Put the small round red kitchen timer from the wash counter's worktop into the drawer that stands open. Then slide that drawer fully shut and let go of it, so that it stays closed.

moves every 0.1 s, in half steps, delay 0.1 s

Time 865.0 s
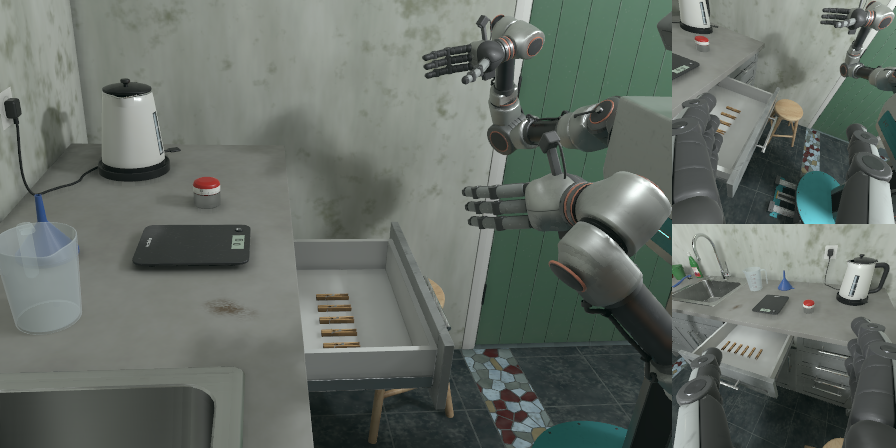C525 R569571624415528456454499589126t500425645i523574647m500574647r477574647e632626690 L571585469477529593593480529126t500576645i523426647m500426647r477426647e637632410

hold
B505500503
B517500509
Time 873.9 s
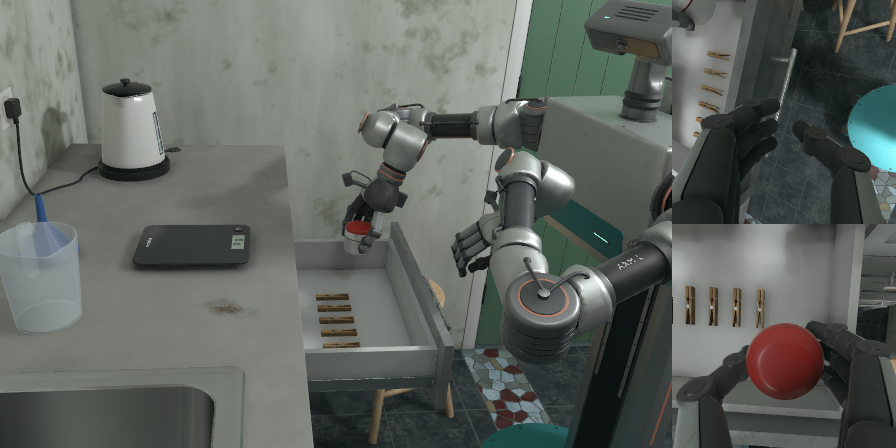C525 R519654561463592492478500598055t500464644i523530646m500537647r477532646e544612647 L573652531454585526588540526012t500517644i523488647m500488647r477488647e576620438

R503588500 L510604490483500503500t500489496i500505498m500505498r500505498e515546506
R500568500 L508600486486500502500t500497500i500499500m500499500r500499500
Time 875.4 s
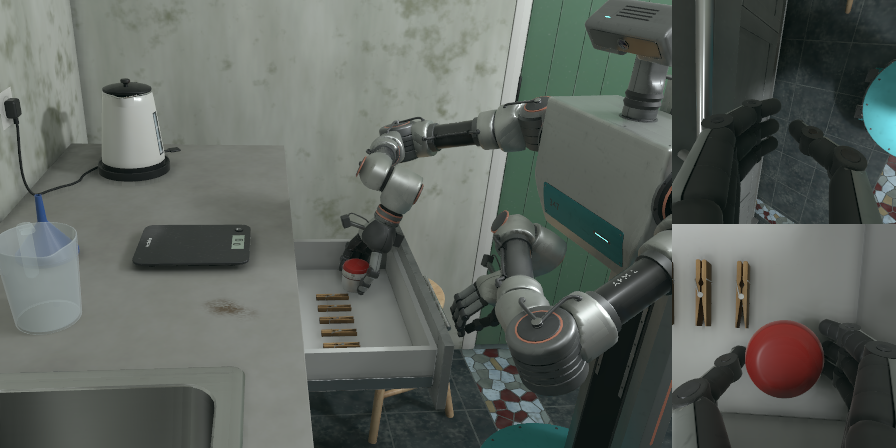C525 R519676561463592492478500598075t500453645i523544647m500546647r477545647e548623649 L576683527451586514587546519009t500514645i523488646m500487646r477487646e582634439

Rr500508499
Ri500501500r500505500
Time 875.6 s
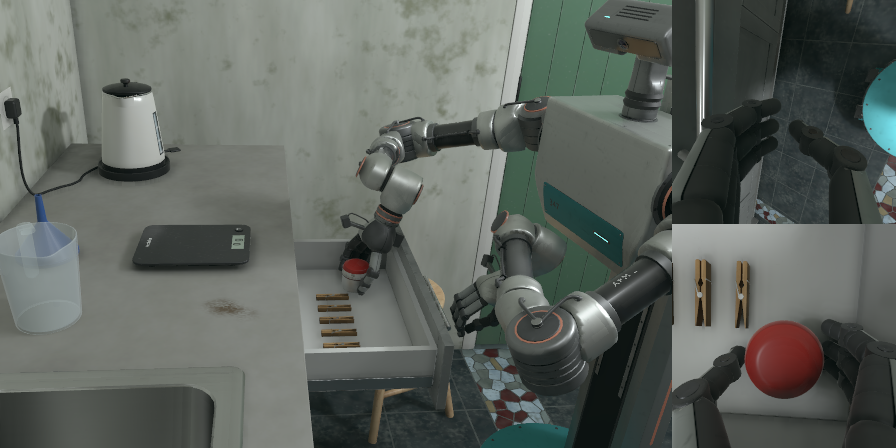C525 R519676561463592492478500598075t500453645i523545647m500546647r477550646e548623649 L576683527451586514587546519009t500514645i523488646m500487646r477487646e582634439

Rr500502500
Rr500500501
Rr500499500
Rr500498500
R500498500t500496500i500504500m500504500r500501500
R500482500
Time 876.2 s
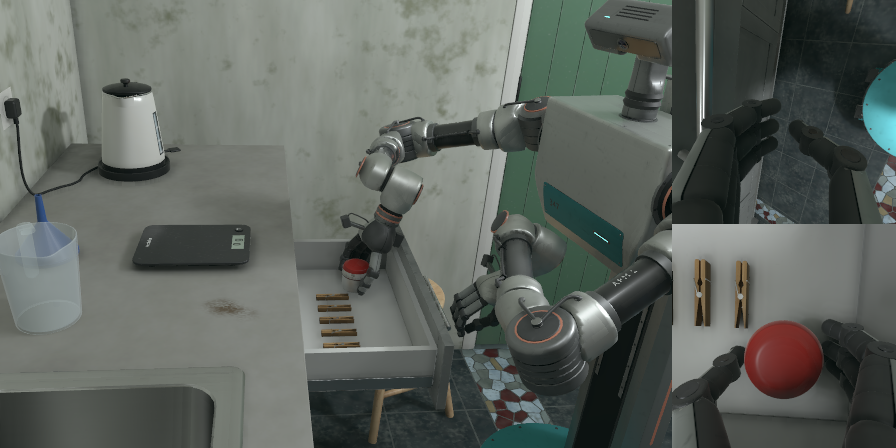C525 R519676561463592492478500598075t500452645i523546647m500546647r477552646e548623649 L576683527451586514587546519009t500514645i523488646m500487646r477487646e582634439

R500458500r500500501 L498500499t500499500i500501500m500501500r500501500
R500434500r500498500 L485500497t500497499
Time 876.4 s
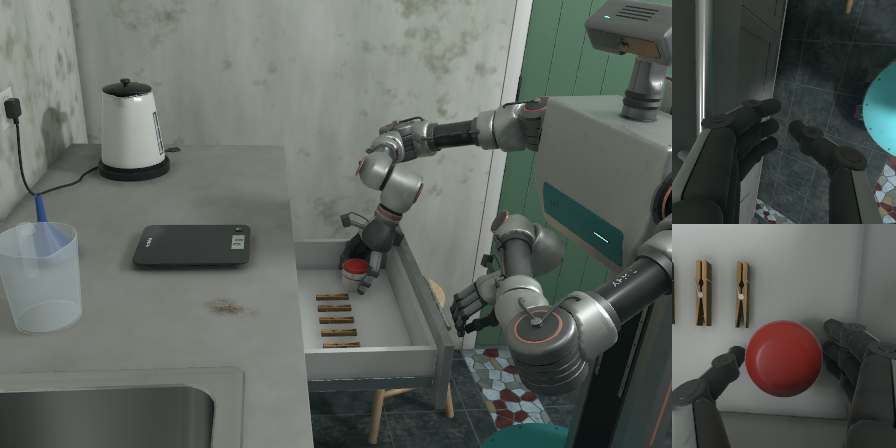C525 R519674561463592491478500598080t500450645i523548647m500548647r477553646e548622649 L576683527451586514587546519009t500514645i523488646m500487646r477487646e582634439

R500418500r500497500 L468500497t500499500
R497408505 L455500495498498499500t500497499i500501499m500502499r500502499
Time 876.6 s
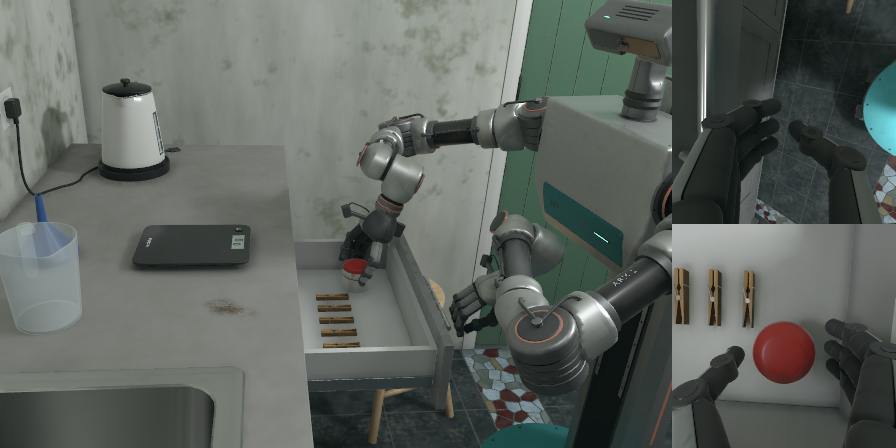C525 R519667561462592491478500598082t500449645i523549647m500549647r477552647e547619649 L574683527451586514587546519008t500513644i523488646m500488646r477488646e582633438

R495406511501500498500t500497500i500503500m500503500r500501500 L443500494t500500501i500500501m500501500r500501500
R490408525501500496500t500491500i500509500m500508500r500508500 L424500493t500498500i500501500m500501500r500501500e501484481
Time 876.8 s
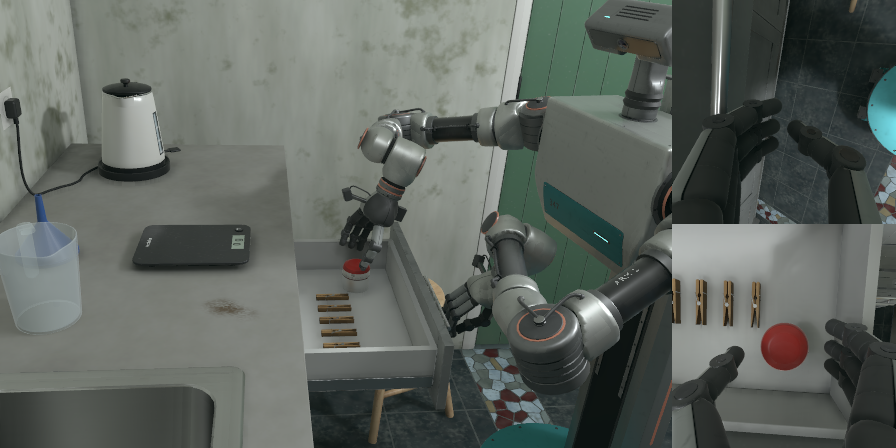C525 R519657561462592491478500598082t500449645i523549647m500550647r477550646e545615649 L569683527452587513587546519006t500512644i523489646m500488646r477488646e581631437

R484416540502500494500t500487500i500513499m500513499r500512500 L399500490t500501501i500497501m500498501r500499501e501482481
R477430550502500494500t500489500r500510500 L389500488i500496501m500497501r500498501
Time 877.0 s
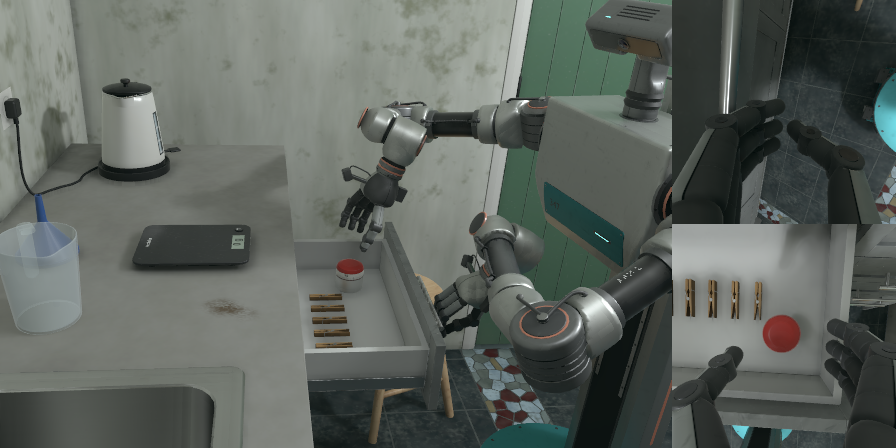C525 R518647564463593491478500597088t500446645i523552647m500553647r477553647e545610650 L563683526451586513587546519003t500512645i523492646m500491646r477490646e581630436

R477442550500500493500t500493500i500506500m500506500 L384500487m500496501r500498501
R484456540502500494500m500502500 L383500486i500495501
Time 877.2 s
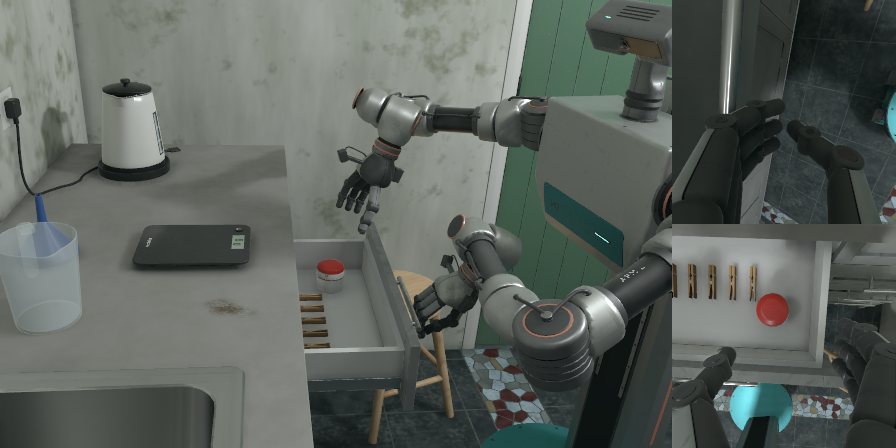C525 R516639569465594492478500597104t500438645i523560646m500561647r477561647e546606653 L551683525452587513587546519004t500512645i523492646m500491646r477490646e581627434

R489470526502500497500 L383500486m500496501
R494486513 L383500486i500495502
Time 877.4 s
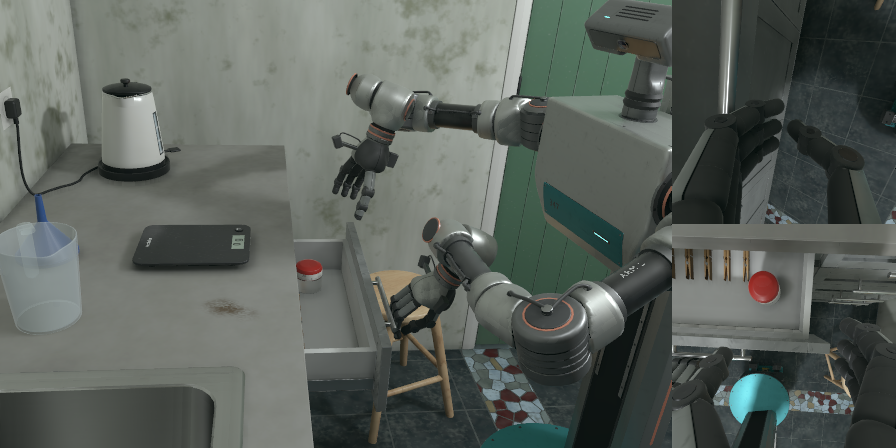C525 R514632574468594492478500597109t500436645i523563647m500563647r477562647e548603657 L536683523452587512587546519005t500513645i523491646m500490646r477489647e579624435

L386500485i500494502m500496502
L390498486
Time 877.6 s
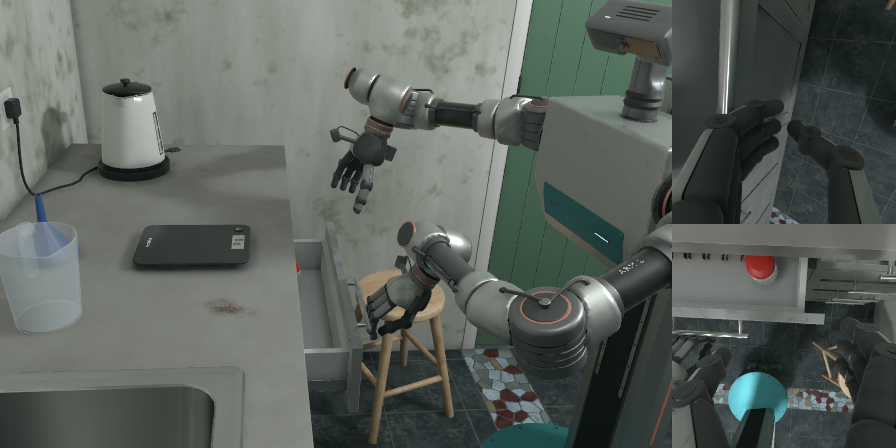C525 R514631575468595493478500597109t500435645i523563647m500563647r477562647e548603657 L527683522452587512587546519005t500513645i523490646m500490646r477489647e578623436

L394498487m500497501
L415498489
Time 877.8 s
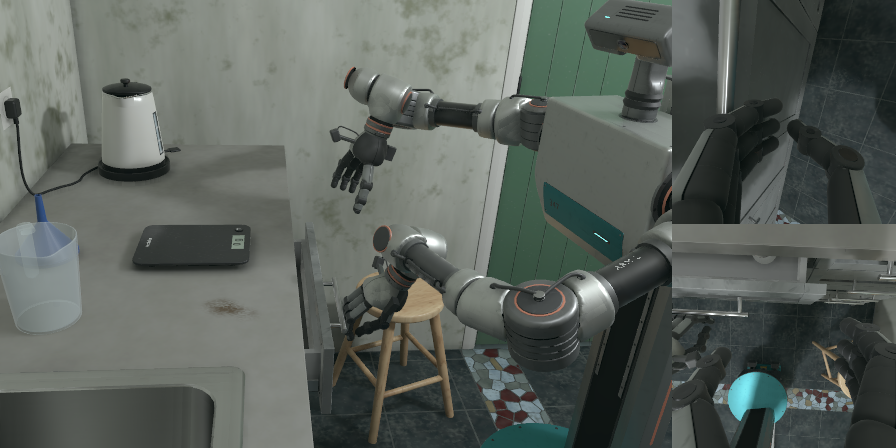C525 R514631575468595493478500597110t500435645i523563647m500563647r477562647e548603657 L515683521452587512587545519007t500513645i523489647m500488647r477489647e577622438

L438500491
L455500495m500501500
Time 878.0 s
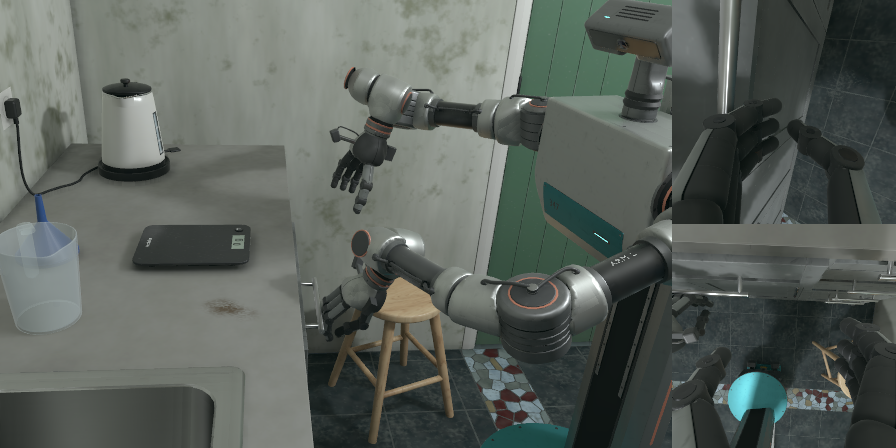C525 R514631575468595493478500597110t500435645i523563647m500563647r477562647e548603657 L505683520452587512587545519008t500513645i523488647m500487648r477489647e575621441

L462500495m500502499
L463500496
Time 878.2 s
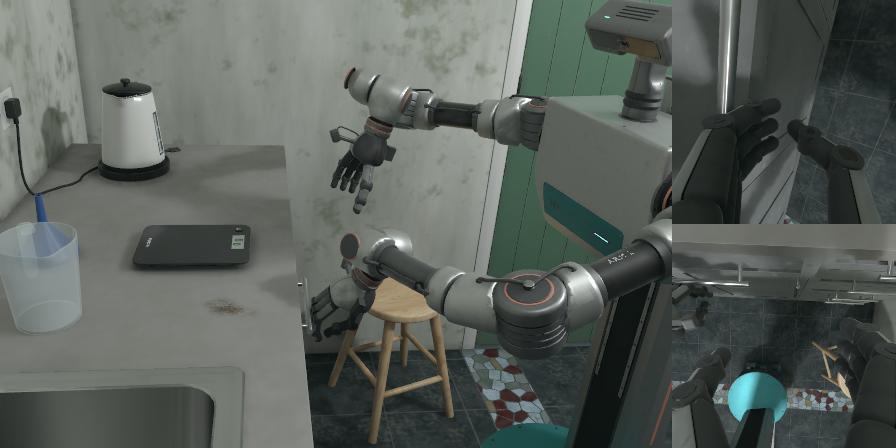C525 R514631575468595493478500597110t500435645i523563647m500563647r477562647e548603657 L500683519452587513587545519008t500513645i523488647m500487647r477489647e574621443

L468500497
L482500497i500499500
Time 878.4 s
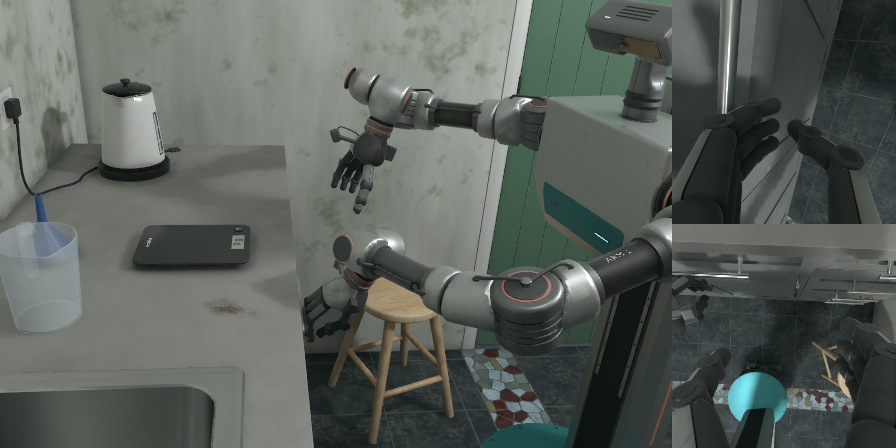C525 R514631575468595493478500597110t500435645i523563647m500563647r477562647e548603657 L496683519452587513587546519007t500513645i523487647m500488647r477489647e573621445

Li500501500
Li500499500
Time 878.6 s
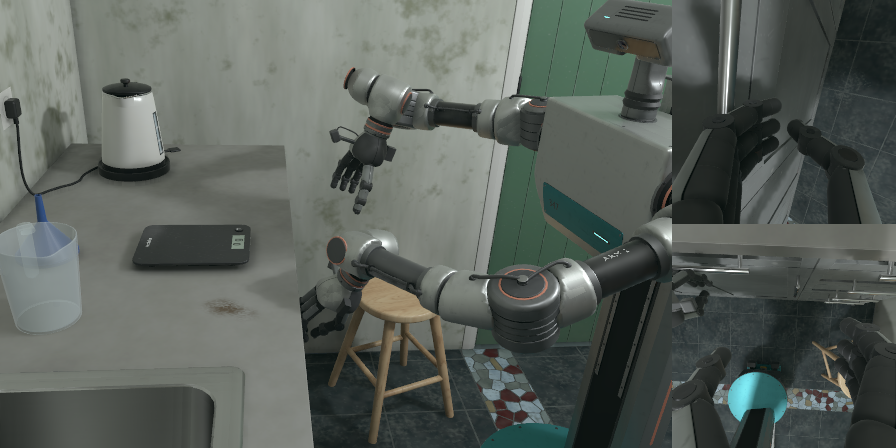C525 R514631575468595493478500597110t500435645i523563647m500563647r477562647e548603657 L494683518452587513587546519006t500513645i523489647m500488647r477489647e573620446

hold
L502500501
L516500502e506508492
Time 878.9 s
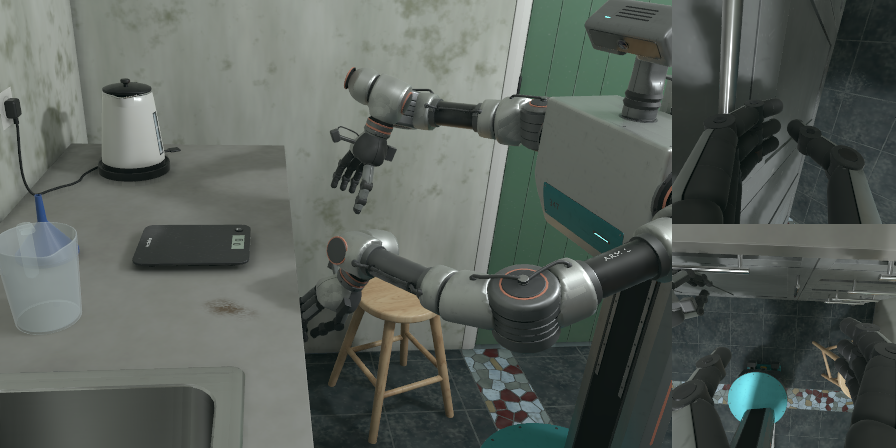C525 R514631575468595493478500597110t500435645i523563647m500563647r477562647e548603657 L494683518451586513587546519006t500513645i523490646m500489646r477489647e573620446

L537496504500500500500t500503500i500495501m500497500r500498500
L558492504t500508500i500492500m500492500r500492500
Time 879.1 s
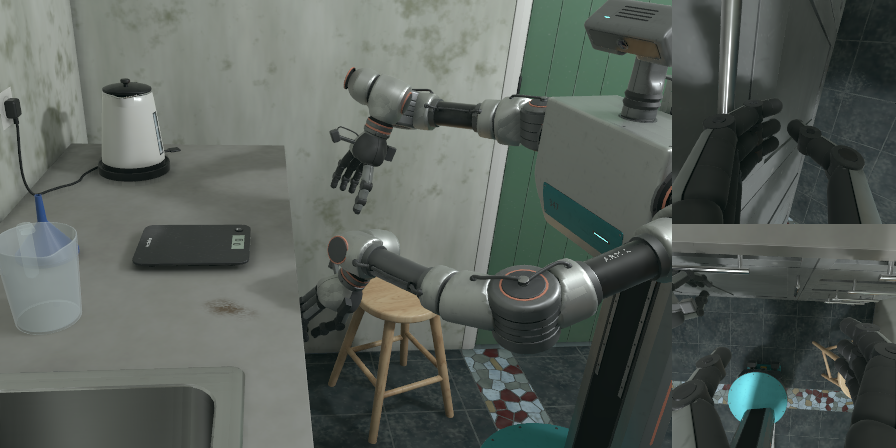C525 R514632575468595493478500597110t500435645i523563647m500563647r477562647e548603657 L496683519452587513587546519006t500513645i523489646m500489646r477489647e574621445

L572486502t500513500i500487500m500487500r500487500
L579478495t500517500i500484500m500484500r500483500
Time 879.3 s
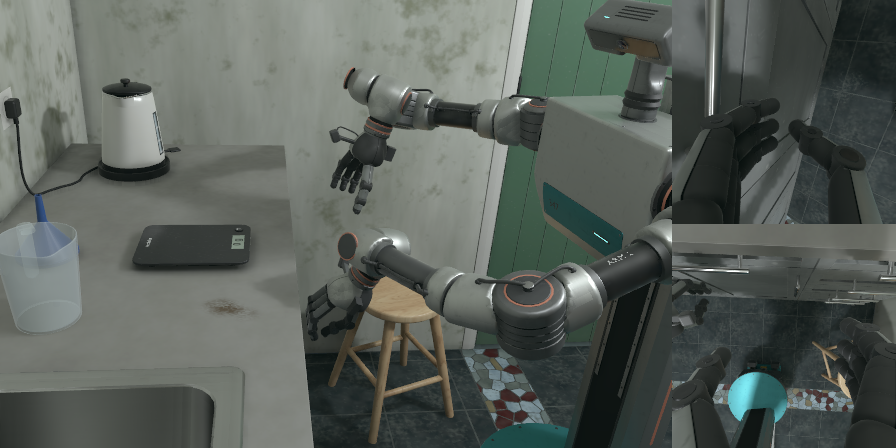C525 R514631575468595493478500597110t500435645i523563647m500563647r477562647e548603657 L504681519451586513587546519015t500517645i523484647m500484646r477484647e576621440

L582470492t500516500i500485500m500485500r500485500
L574466489
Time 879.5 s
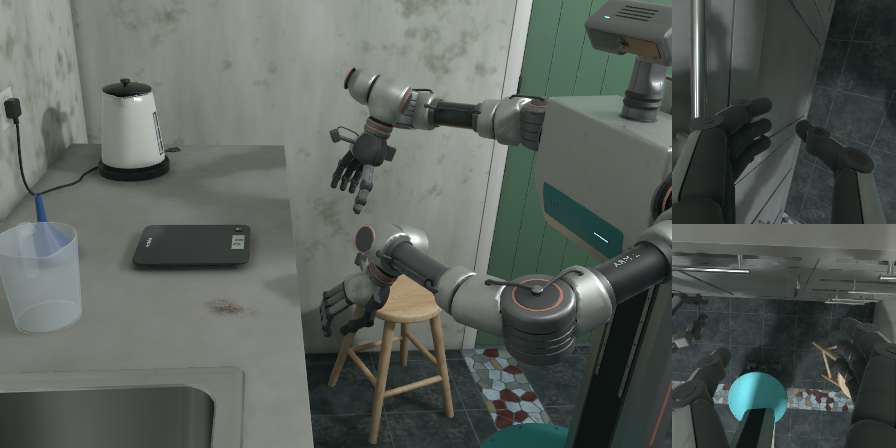C525 R514631575468595493478500597110t500435645i523563647m500563647r477562647e548603657 L510679519451586513586546519029t500524645i523476647m500477647r477477647e577620437

L562468485
L545476488
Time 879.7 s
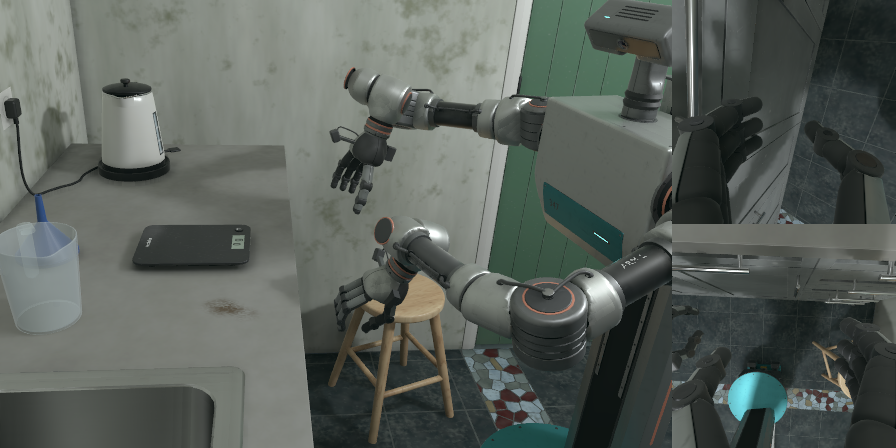C525 R514631575468595493478500597110t500435645i523563647m500563647r477562647e548603657 L519676517451586513586547519045t500532645i523469647m500469647r477469647e578618433

L532482493
L516490499
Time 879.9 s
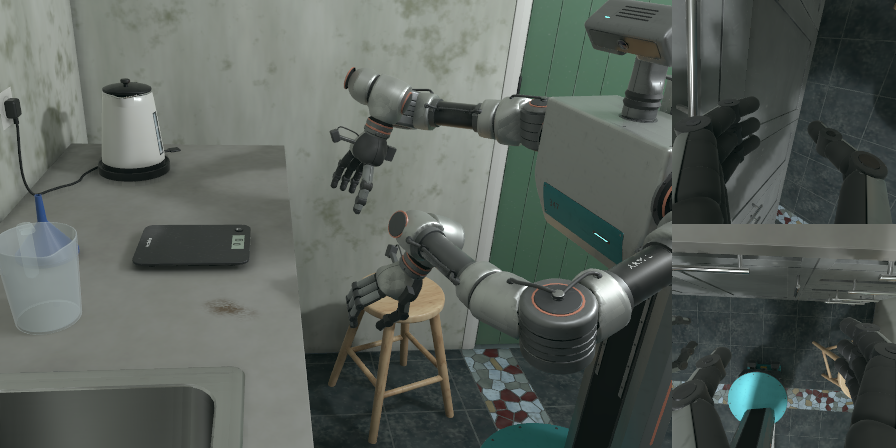C525 R514631575468595493478500597110t500435645i523563647m500563647r477562647e548603657 L525672516451586513587546519049t500534645i523467647m500467647r477467647e580616429

hold
hold
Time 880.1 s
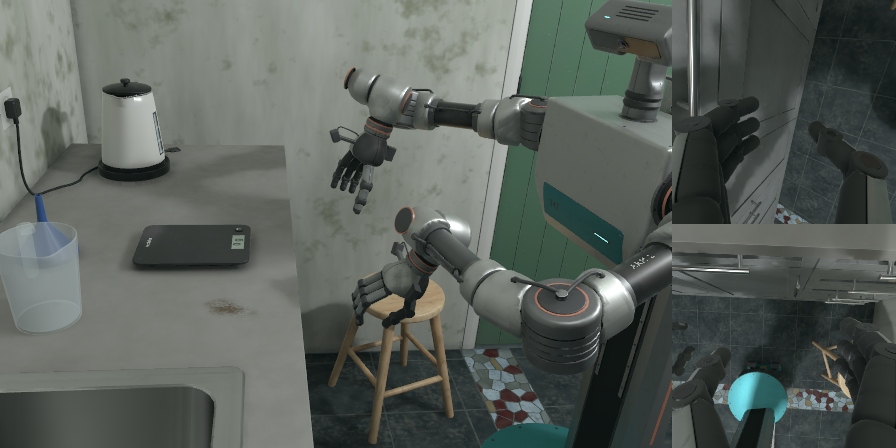C525 R514631575468595493478500597110t500435645i523563647m500563647r477562647e548603657 L526672516451586513587546519050t500535645i523467647m500467647r477467647e580616429

hold
hold
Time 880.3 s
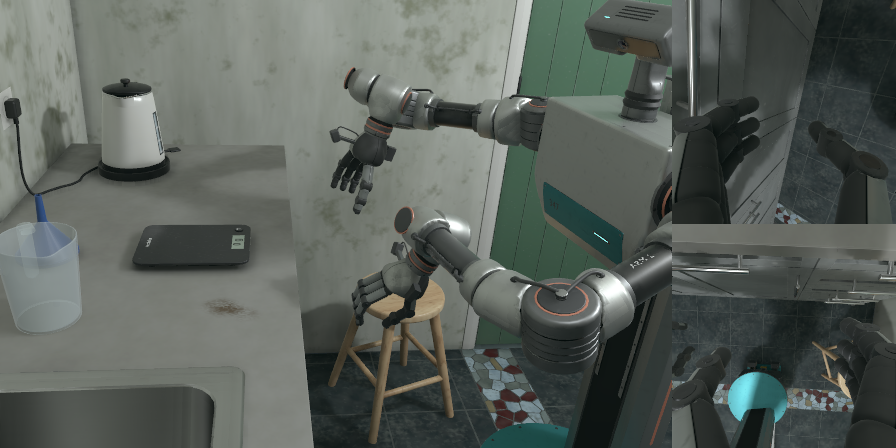C525 R514631575468595493478500597110t500435645i523563647m500563647r477562647e548603657 L526672516451586513587546519050t500535645i523467647m500467647r477467647e580616429

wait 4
L501500498
hold
L500500500
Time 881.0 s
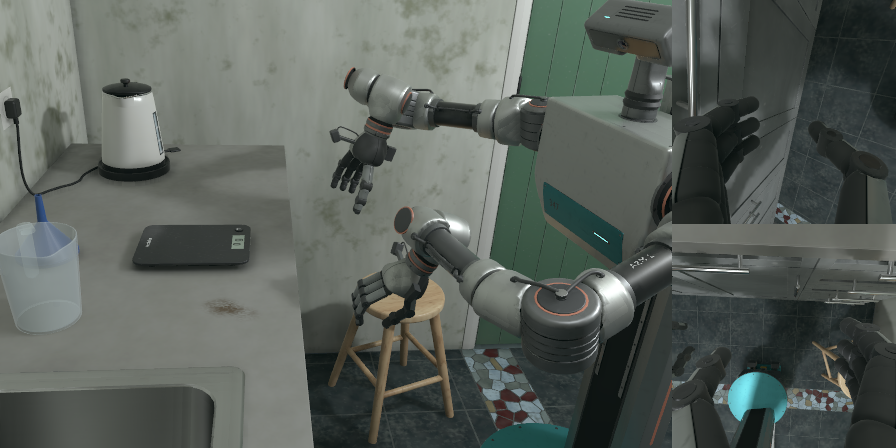C525 R514631575468595493478500597110t500435645i523563647m500563647r477562647e548603657 L526672516451586513587546519050t500535645i523467647m500467647r477467647e580616429

hold
hold
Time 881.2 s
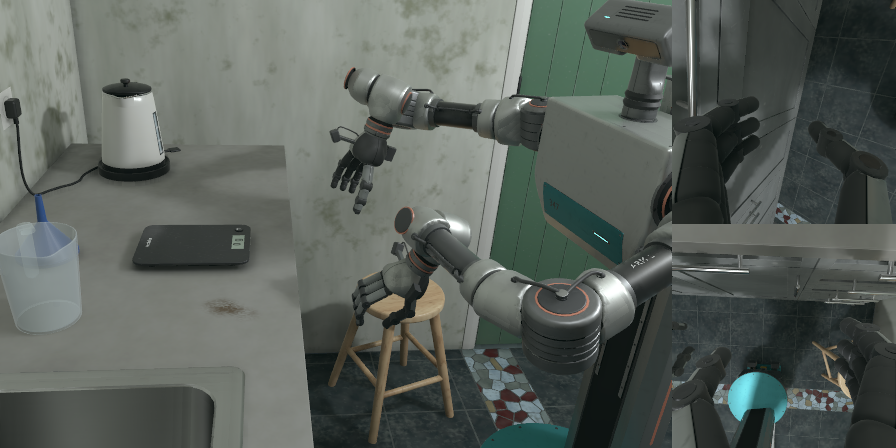C525 R514631575468595493478500597110t500435645i523563647m500563647r477562647e548603657 L526672516451586513587546519050t500535645i523467647m500467647r477467647e580616429

hold
hold
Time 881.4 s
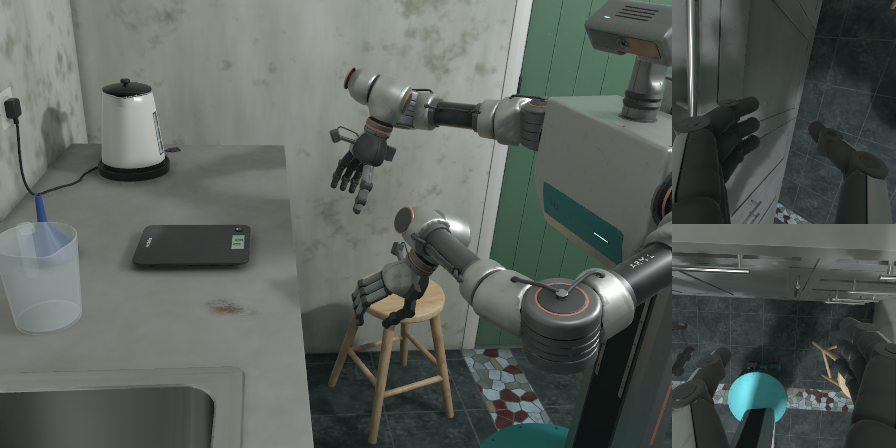C525 R514631575468595493478500597110t500435645i523563647m500563647r477562647e548603657 L526672516451586513587546519050t500535645i523467647m500467647r477467647e580616429

done
